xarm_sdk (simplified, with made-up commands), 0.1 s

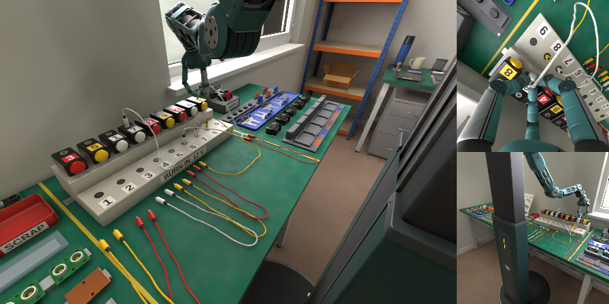R 518 -236 175, -2 -1 -100, -27 96 0, 11, tips 0 -13 153, 12 7 152, -12 7 151. Base. Camera -12 304 442, 48 -66 -58, -80 -60 2
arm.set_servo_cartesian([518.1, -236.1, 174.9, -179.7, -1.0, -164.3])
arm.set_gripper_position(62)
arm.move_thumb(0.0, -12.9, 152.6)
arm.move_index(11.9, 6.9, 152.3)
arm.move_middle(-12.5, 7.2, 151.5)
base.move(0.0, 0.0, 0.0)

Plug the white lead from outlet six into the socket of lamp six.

arm.set_servo_cartesian([568.1, -231.1, 169.5, -179.9, -0.7, -155.9])
arm.set_gripper_position(0)
arm.move_thumb(0.0, -8.8, 150.4)
arm.move_index(7.4, 4.4, 150.6)
arm.move_middle(-9.2, 5.8, 150.1)
base.move(0.1, 0.0, 0.0)
